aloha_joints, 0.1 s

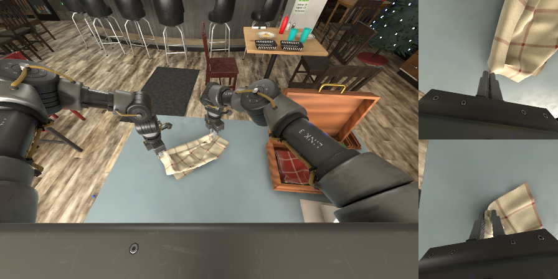R joints 84 -13 -129 40 -60 24 25, 618 -27 30, -1 0 -100, -81 -59 1, 16. L joints 93 29 -122 106 -63 -4 112, 471 242 60, -3 4 -100, -80 -59 0, 3. Torso joints 777. Base. Head 0 54. Camera 123 0 663, 58 0 -81, 0 -100 0
[1.622, 0.506, -2.123, 1.852, -1.098, -0.076, 1.947, 0.03, 1.465, -0.229, -2.245, 0.690, -1.047, 0.414, 0.431, 0.14, 0.777, 0.000, 0.000, 0.000, -0.001, 0.950]

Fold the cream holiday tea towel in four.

[1.622, 0.507, -2.123, 1.852, -1.098, -0.076, 1.947, 0.04, 1.467, -0.227, -2.241, 0.696, -1.048, 0.410, 0.433, 0.14, 0.777, 0.000, 0.000, 0.000, -0.001, 0.950]
